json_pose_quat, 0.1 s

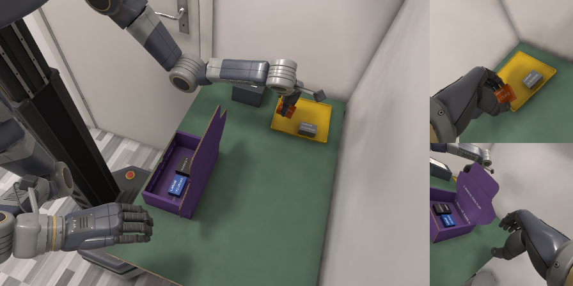R 357 -244 1010, 34 26 -91, 72 55 42, 54, tips 15 12 125, 21 81 125, 4 81 125, -13 82 122, -28 84 109. L 590 300 920, 0 0 -100, -22 -97 0, 37, tips 15 -18 124, 21 -70 125, 4 -70 125, -12 -69 121, -28 -68 109. Base. Camera 581 -388 1605, -19 56 -81, 94 35 2
{"right": {"position": [0.357, -0.244, 1.010], "rotation": [0.095, 0.435, 0.874, 0.194], "gripper": 0.054, "thumb": [0.015, 0.012, 0.125], "index": [0.021, 0.081, 0.125], "middle": [0.004, 0.081, 0.125], "ring": [-0.013, 0.082, 0.122], "little": [-0.028, 0.084, 0.109]}, "left": {"position": [0.590, 0.300, 0.920], "rotation": [0.001, -0.994, 0.113, -0.002], "gripper": 0.037, "thumb": [0.015, -0.018, 0.124], "index": [0.021, -0.070, 0.125], "middle": [0.004, -0.070, 0.125], "ring": [-0.012, -0.069, 0.121], "little": [-0.028, -0.068, 0.109]}, "base": [0.000, 0.000, 0.000]}

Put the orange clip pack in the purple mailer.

{"right": {"position": [0.356, -0.244, 1.010], "thumb": [0.014, 0.012, 0.125], "index": [0.021, 0.082, 0.125]}, "left": {"position": [0.546, 0.281, 0.944], "rotation": [0.001, -0.979, 0.204, -0.002], "gripper": 0.022, "thumb": [0.015, -0.029, 0.122], "index": [0.020, -0.063, 0.124], "middle": [0.004, -0.068, 0.125], "ring": [-0.012, -0.067, 0.121]}}
